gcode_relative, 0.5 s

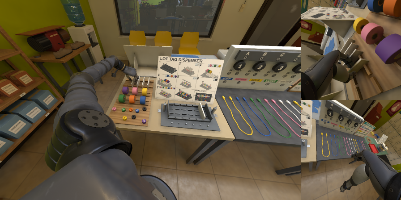R 532 -256 365, 0 0 -100, 100 0 0, 96, tips 15 -12 123, 21 106 124, 4 106 125, -13 107 122, -28 104 102. L 503 678 48, 27 22 -94, -63 77 0, 18, tips 15 -30 124, 24 -63 125, 6 -63 126, -10 -40 66, -22 -39 60. Base. Head 46 45. Camera 106 58 541, 49 50 -71, 72 -70 0

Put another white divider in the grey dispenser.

T2 G91 G1 X0.0 Y0.0 Z-1.1 A0.0 B0.0 C0.0 S17.9
